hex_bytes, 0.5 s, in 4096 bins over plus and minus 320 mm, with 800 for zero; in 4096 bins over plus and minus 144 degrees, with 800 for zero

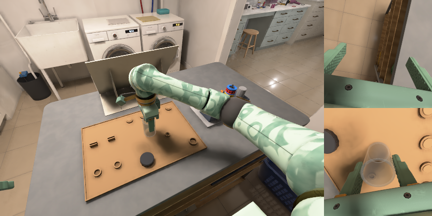R -52 444 371, 1 100 -1, -39 1 92, 51. L -493 447 117, -18 91 38, 91 0 42, 110. Base. Head -25 44. Camera 527, 0 70 72, 100 0 0

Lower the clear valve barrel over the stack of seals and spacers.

5597F369A8038069819B6800800800800800800000800800800800800
